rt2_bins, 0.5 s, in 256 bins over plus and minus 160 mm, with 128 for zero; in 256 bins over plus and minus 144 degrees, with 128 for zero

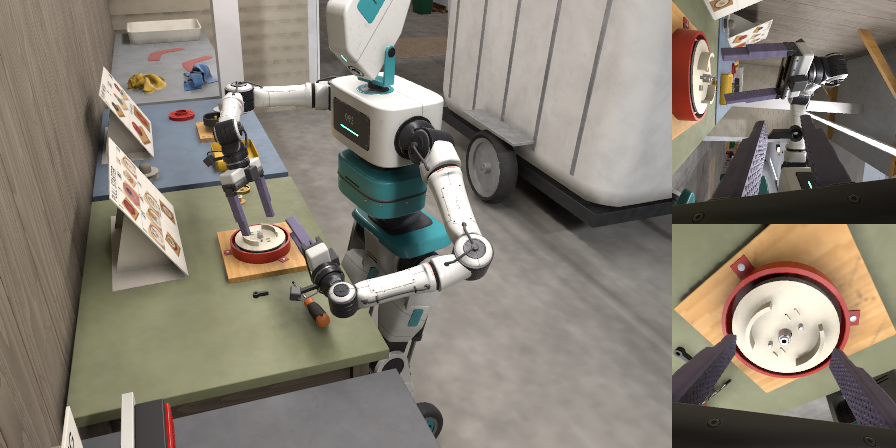R 427 -13 961, -16 24 -96, -81 -59 -1, 108. L 405 190 1038, 0 -98 18, 26 17 95, 39. Base. Camera 873 1316 1745, -40 -77 -50, -89 46 0

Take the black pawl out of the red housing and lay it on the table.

0 127 133 149 136 133 122 120 128 128 128 128 128 128 199 128 128 128
